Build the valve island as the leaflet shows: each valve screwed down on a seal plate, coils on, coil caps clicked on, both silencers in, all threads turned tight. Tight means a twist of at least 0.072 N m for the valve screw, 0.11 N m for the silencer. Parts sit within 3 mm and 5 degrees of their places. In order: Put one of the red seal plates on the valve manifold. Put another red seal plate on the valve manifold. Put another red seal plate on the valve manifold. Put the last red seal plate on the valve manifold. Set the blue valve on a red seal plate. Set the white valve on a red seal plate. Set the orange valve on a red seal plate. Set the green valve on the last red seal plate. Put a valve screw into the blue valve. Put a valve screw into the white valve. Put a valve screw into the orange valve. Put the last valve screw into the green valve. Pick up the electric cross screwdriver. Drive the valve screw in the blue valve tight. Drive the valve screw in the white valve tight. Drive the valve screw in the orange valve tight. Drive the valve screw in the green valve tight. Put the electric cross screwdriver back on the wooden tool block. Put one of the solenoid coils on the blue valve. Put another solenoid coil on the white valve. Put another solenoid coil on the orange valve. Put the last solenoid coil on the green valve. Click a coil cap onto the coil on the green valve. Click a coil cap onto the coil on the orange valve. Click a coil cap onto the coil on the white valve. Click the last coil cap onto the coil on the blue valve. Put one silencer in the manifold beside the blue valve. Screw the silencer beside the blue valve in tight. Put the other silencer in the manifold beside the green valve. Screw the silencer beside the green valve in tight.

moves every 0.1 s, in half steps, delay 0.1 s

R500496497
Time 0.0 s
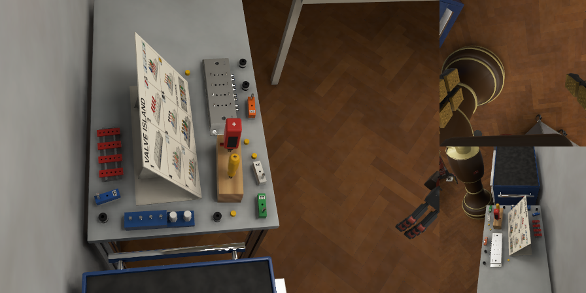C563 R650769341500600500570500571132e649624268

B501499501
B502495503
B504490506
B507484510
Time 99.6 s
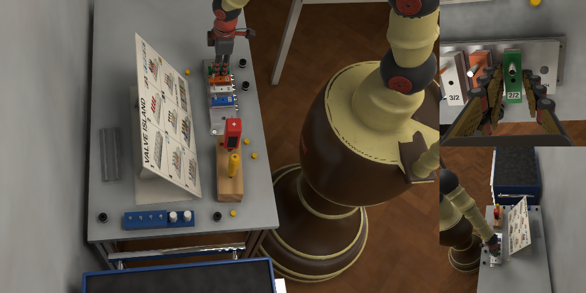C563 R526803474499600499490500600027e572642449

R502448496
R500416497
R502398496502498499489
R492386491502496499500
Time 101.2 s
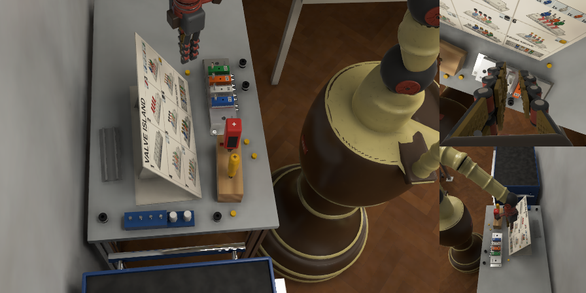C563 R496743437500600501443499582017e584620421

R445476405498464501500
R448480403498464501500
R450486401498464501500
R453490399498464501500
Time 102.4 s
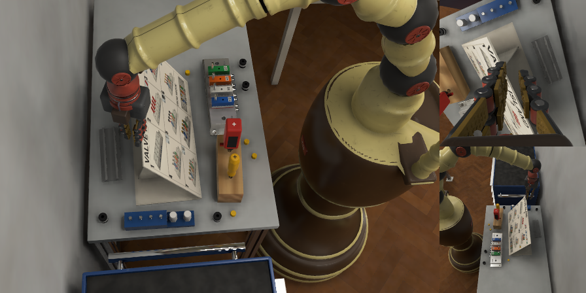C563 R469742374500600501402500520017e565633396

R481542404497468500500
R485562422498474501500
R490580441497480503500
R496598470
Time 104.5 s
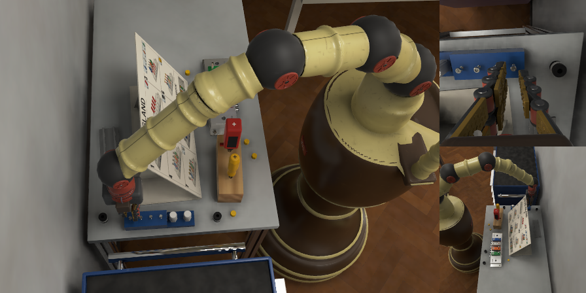C563 R464800350500600500400500492017e544667379

hold
R501514504
R501530504
R501528504500502500500
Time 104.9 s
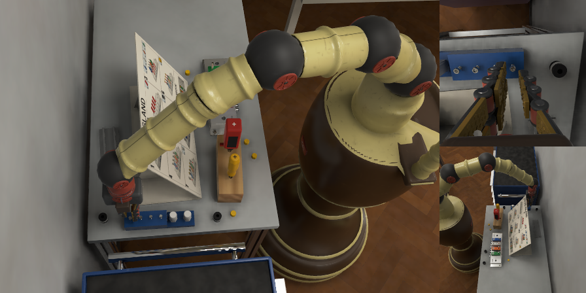C563 R464804350500600500400500492017e543670379

R500512503
R501500502
hold
hold
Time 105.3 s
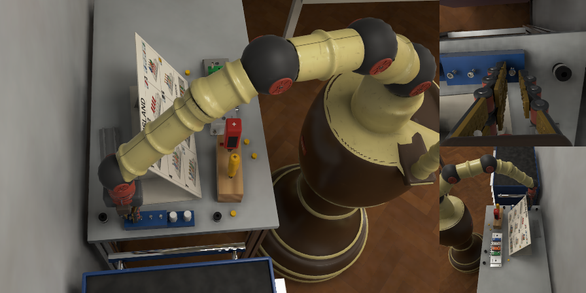C563 R464806350500600500400500493017e542671379

R501496502500500500491
hold
hold
hold
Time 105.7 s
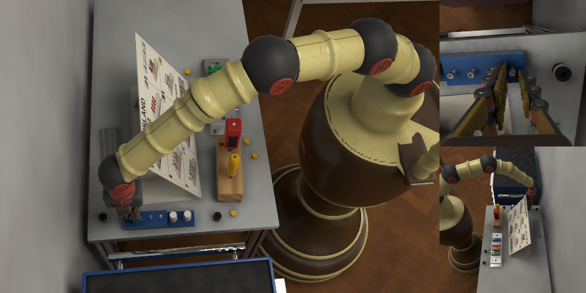C563 R464806350500600500400500493016e542671379

hold
hold
R503496503
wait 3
R501468502
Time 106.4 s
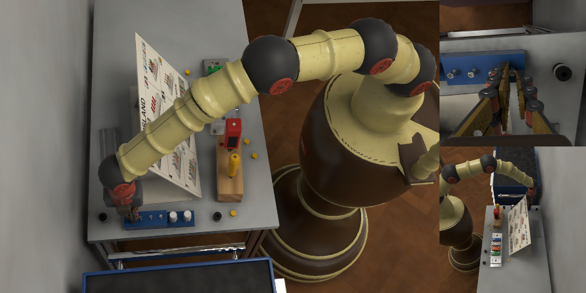C563 R464806350500600500400500493008e542671379

R501438502
R501406502
R505396503
R504388502
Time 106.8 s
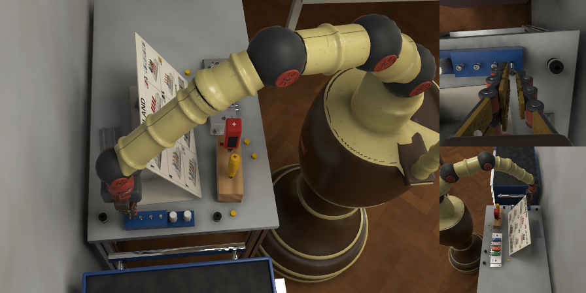C563 R464795350500600500400500493008e545664380

R501386502
R501386502
R503386503
R504386505
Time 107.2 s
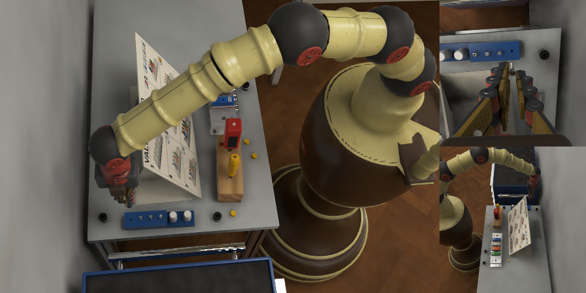C563 R464772350499600500400499493008e552652382

R505386509500502500500
R518394524500510500500
R531404544500520500500
R546428563500528497500
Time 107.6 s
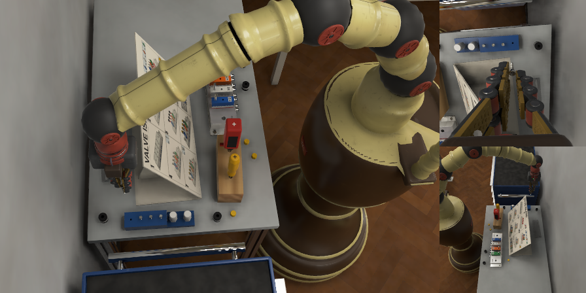C563 R466747353499600500400499498008e562637388

R555452576500534497500
R557476582499538498500
R558490580500538500500
R559502581502538499500
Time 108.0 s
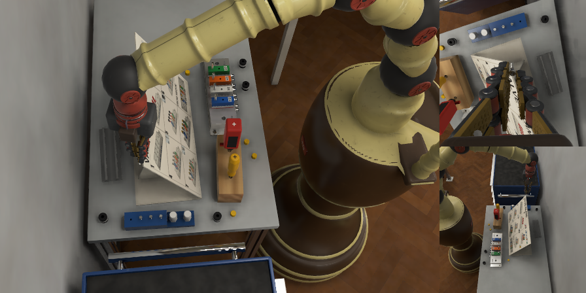C563 R477738369499600499403499523008e573627397

R559508581502538499500
R559516581500538497500
R559522581500538497500
R557526582502538499500
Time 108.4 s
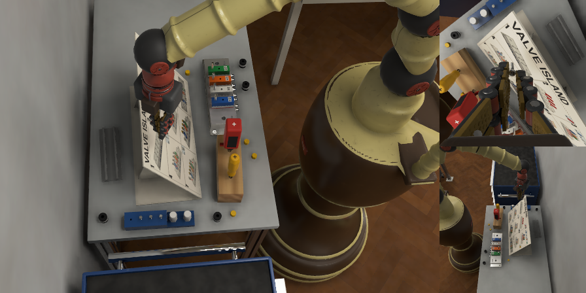C563 R489741386499600500413500549008e582622404

R559528581502538499500
R560532580502536499500
R559538581500536500500
R559542581500538500500
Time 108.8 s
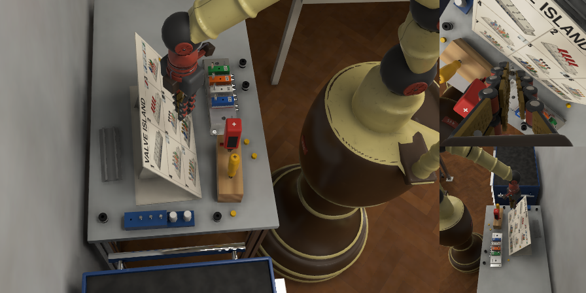C563 R501748403500600500430500571008e589619411

R559542581502538499500
R559546581502538499500
R558550580502536499500
R556554578502536499500
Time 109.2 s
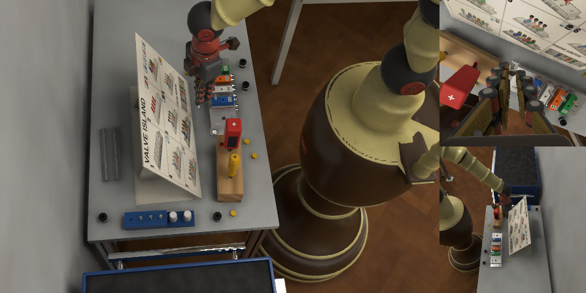C563 R512757418500600499450500586008e592619415

R555558576502536499500
R553562573503534500500
R552566569503532500500
R544570560501528502500
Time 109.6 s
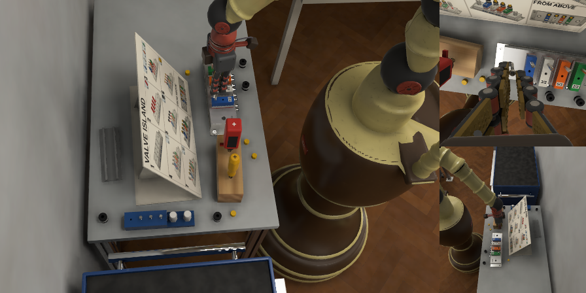C563 R523770434500600499474501597008e591622422

R537572548500522500500
R523560528502512499500
R509540511
R503518500
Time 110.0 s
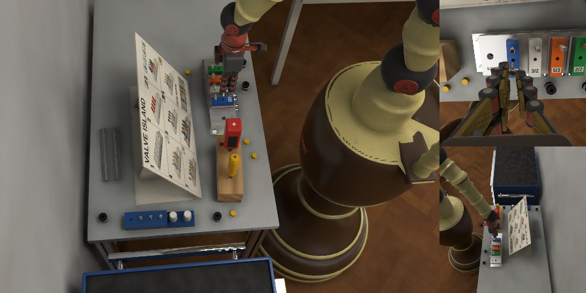C563 R531786445500600499491501600008e583629429

hold
hold
hold
hold
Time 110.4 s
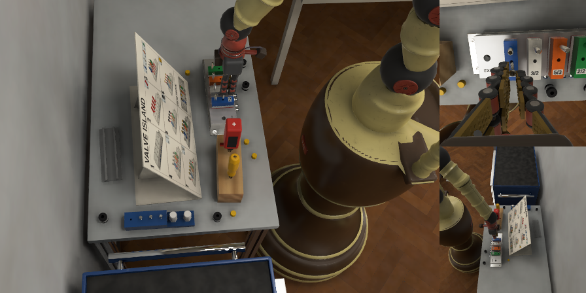C563 R531788445500600500490500600008e583629429

hold
R500498497
hold
hold
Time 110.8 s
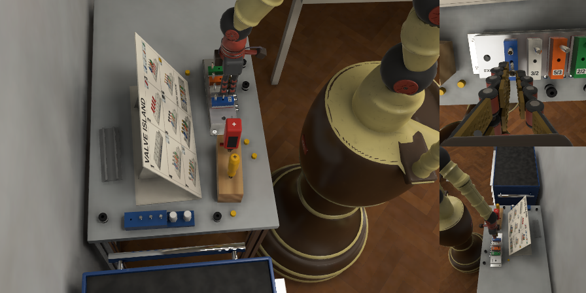C563 R530788444500600500490500600008e583629429

hold
R503502497503500500500
R502508496
R502512496
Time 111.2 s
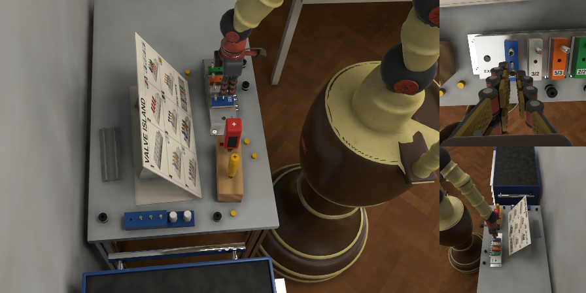C563 R531789444500600501490499600008e582630428

R500510500
R501506502
hold
hold
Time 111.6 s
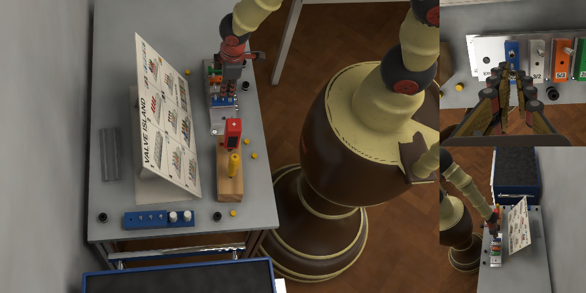C563 R530791444500600501490499600008e581631429

hold
hold
R502520499
R502542499
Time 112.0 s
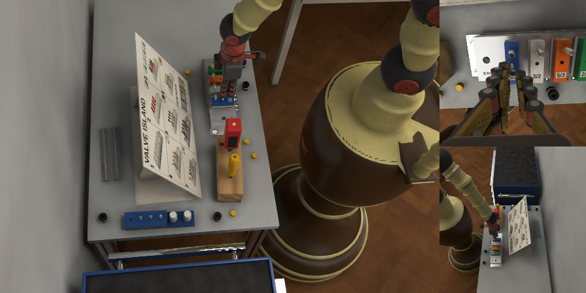C563 R530791444500600501490499600008e581631429

R503540500
R501520502
R504506499
hold
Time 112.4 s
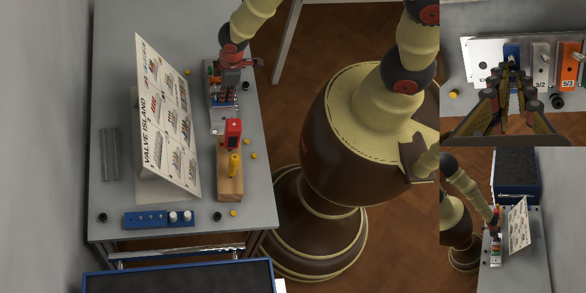C563 R530799444500600501490499600009e575635430

hold
R503498497500500500507
hold
hold
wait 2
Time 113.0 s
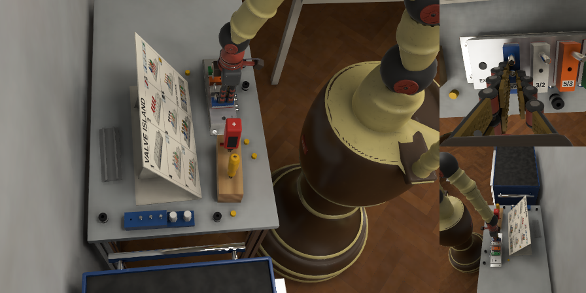C563 R530799444500600501490499600009e575636430

hold
hold
hold
R503476500
R502452499
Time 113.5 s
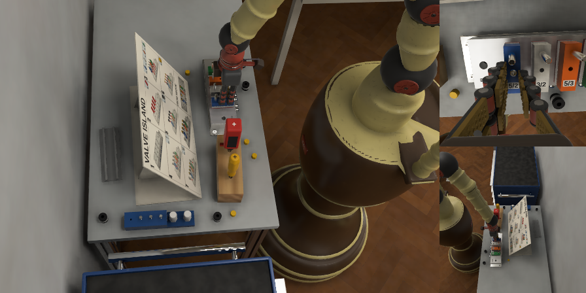C563 R531799444500600501490499600015e575636430

R499420496500502500500
R495400488500506500500
R485392476500512500500
R478396461500518500500
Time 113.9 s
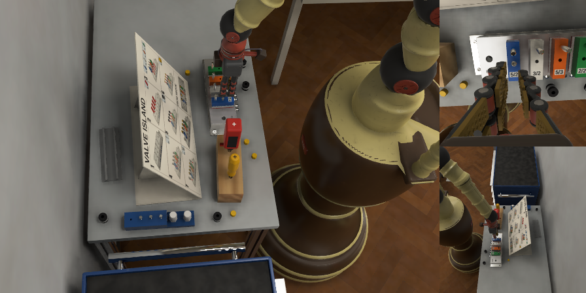C563 R530781442499600501493499600016e589624425

R468406446499526498500
R459416435499530498500
R453426427499534498500
R451434421499538498500
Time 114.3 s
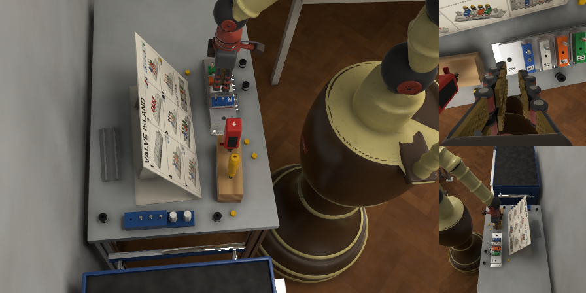C563 R524764432500600502509498600016e595619420

R452444420497538500500
R451450418498538501500
R451458418498540501500
R451464418497540500500
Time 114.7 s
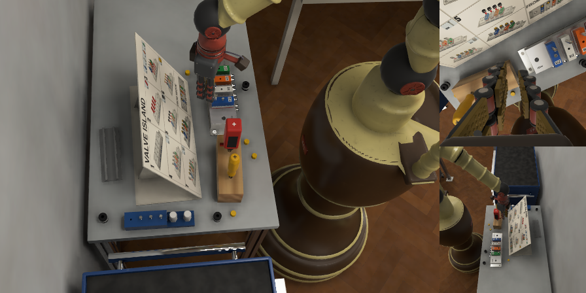C563 R513752415500600502536498593016e595617414

R451470418496538501500
R450474420497538503500
R452480420498538501500
R452482420498538501500
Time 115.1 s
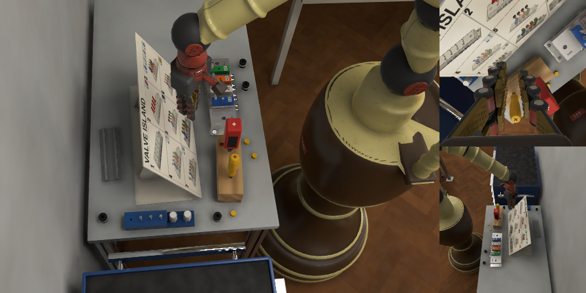C563 R502746398500600501561499579016e589619408

R451486421498538501500
R451490421497538503500
R452494423497538503500
R454498422498538501500
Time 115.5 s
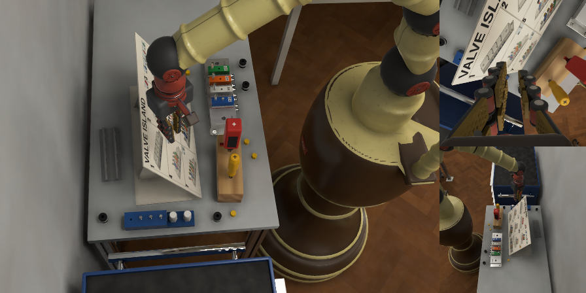C563 R491744380500600501581499558016e581623401

R452504423498538501500
R451510421497538503500
R452520423497538503500
R455532423498538501500
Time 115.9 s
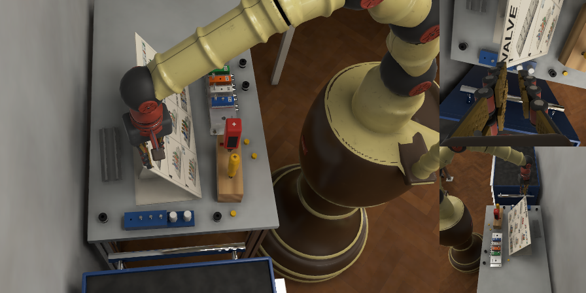C563 R479746360500600501595499530016e568633390

R461556436498532501500
R469578450497524503500
R484596474497514503500
R498604494
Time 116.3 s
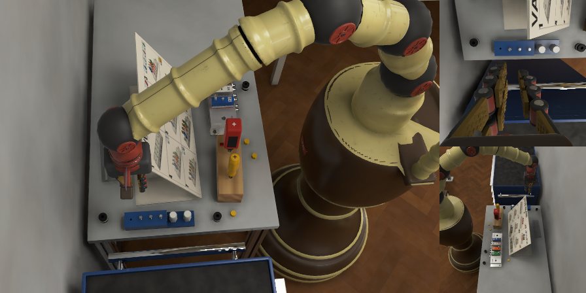C563 R472757348501600501599499510016e560642383

R504610505
R502610506
R502610506
R504604505
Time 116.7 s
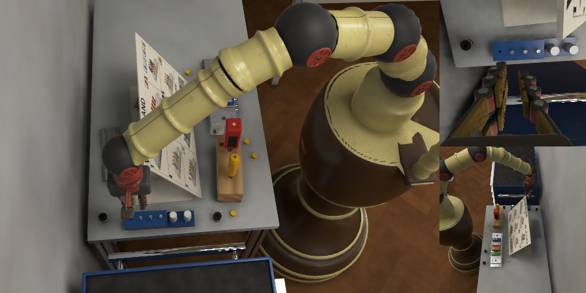C563 R471780346500600500600500507016e553653380

R504584505
R504562505
R502528506
R504508505
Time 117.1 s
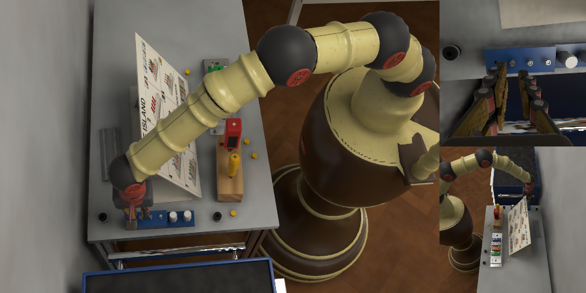C563 R471799346500600500600500508016e548663378

hold
hold
hold
hold
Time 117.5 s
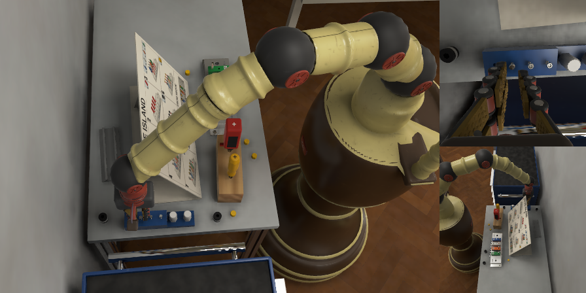C563 R471801347500600500600500508016e547664378

hold
R501494504
hold
hold
hold
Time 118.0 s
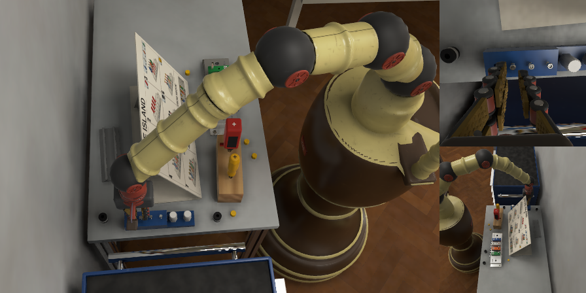C563 R471800347500600500600500508016e547664378

R504514502
R504528502
R504528502
R501514502
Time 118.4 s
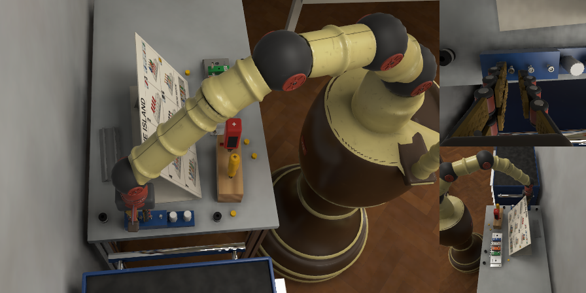C563 R471805347500600500600500508016e546667377

hold
R503496503
Re485508494
R501496502500500500492
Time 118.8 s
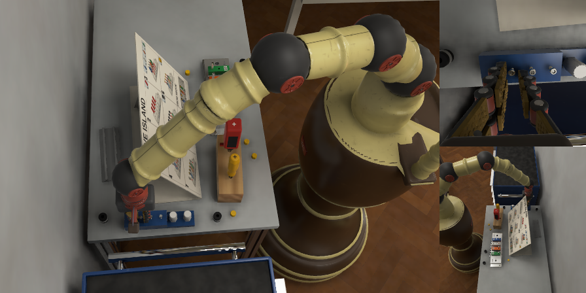C563 R471806347500600500600500508016e546667377

hold
hold
hold
hold
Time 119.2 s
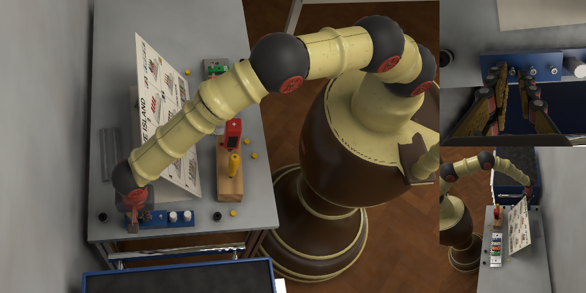C563 R471806347500600500600500508012e546667377

hold
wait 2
R503470503
R503442503
R501410502
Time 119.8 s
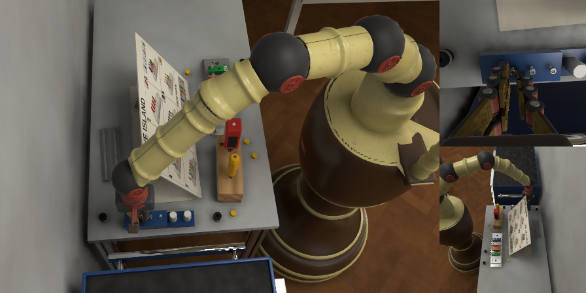C563 R471803347500600500600500508009e547663378

R503394503
R501384502
R501384502
R503384503502498499500
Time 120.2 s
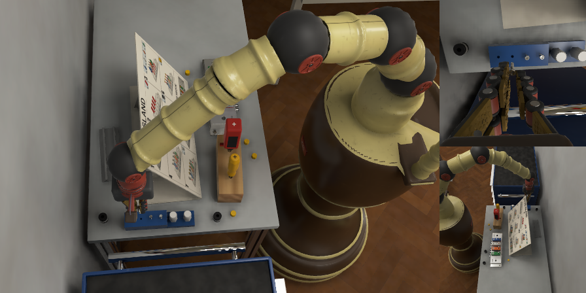C563 R471781347499600500600501508008e554651381

R507384505
R513384513502494499500
R523388522502490499500
R536396535499484498500
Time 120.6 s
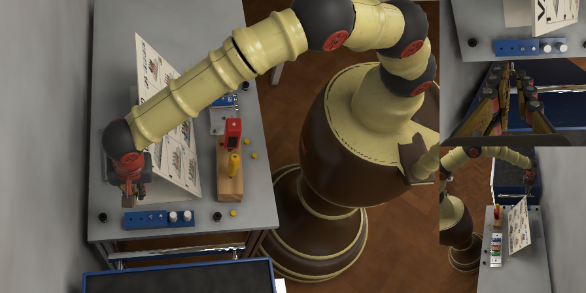C563 R472760348499600500599501510008e560642383

R548406546499478498500
R558422558502470499500
R567442569502466499500
R572464575502464499500
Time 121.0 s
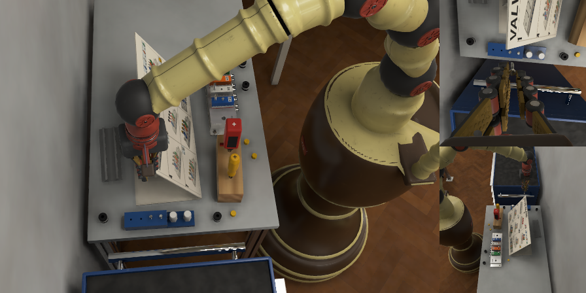C563 R483740359499600500596501529008e577625393

R573480580500462497500
R573496582500460497500
R569508583502460499500
R565518586503462497500
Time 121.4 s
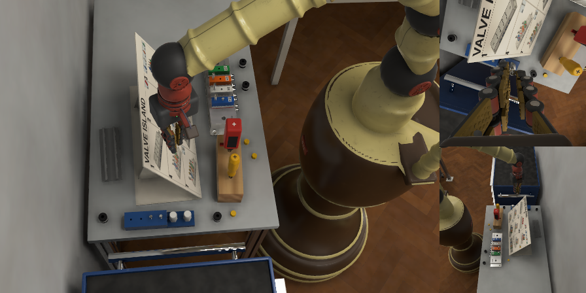C563 R498737375499600499584501554008e591618402

R561522587503462497500
R557528588502462499500
R554534591502462499500
R551540593502462499500e508494525
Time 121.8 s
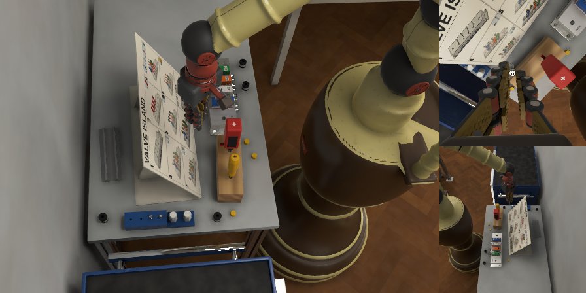C563 R509742391499600500568501573008e597615407

R545544595502462499500
R539546595502462499500
R537550596503462500500
R533552594503464500500
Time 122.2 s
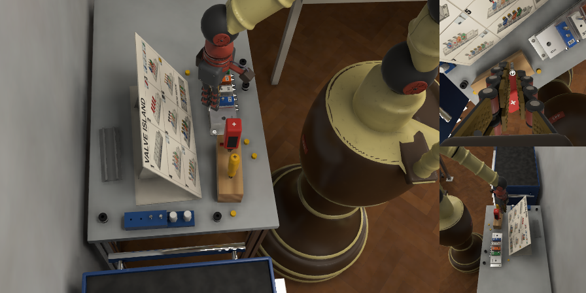C563 R519751411500600499545501589008e599615413

R531556594503466500500
R526558595503466500500
R525560593503466500500
R522564590503468500500
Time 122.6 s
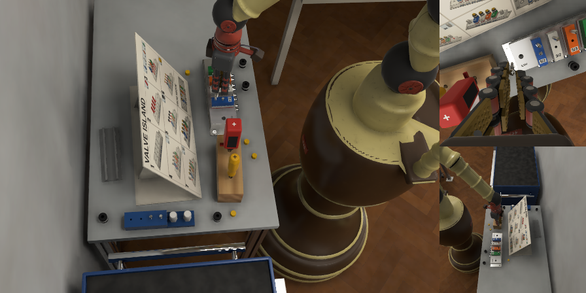C563 R525764431500600500520501598008e596618420

R520568587503468500500
R516568580503472500500
R513568567503476500500
R510556541503486500500
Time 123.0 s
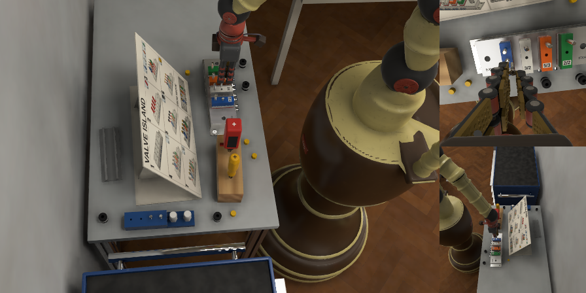C563 R529778449500600499497501600008e587624429

R506540516503494500500
R501518502
hold
R502498499501500502500
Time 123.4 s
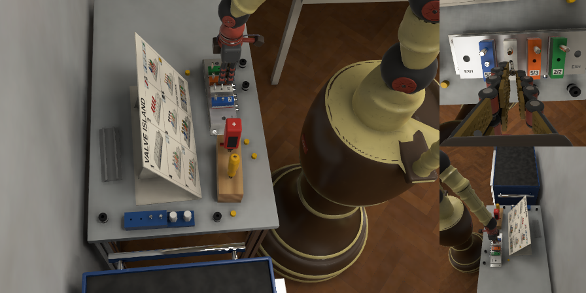C563 R530788454500600500491500600009e581629434

hold
hold
R502496499
hold
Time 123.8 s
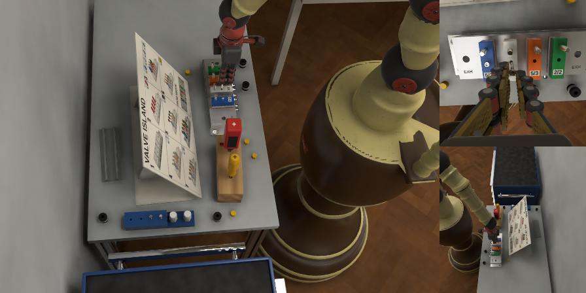C563 R530788455500600500491500600009e581629434

R502496496
R502496496
hold
R503496497
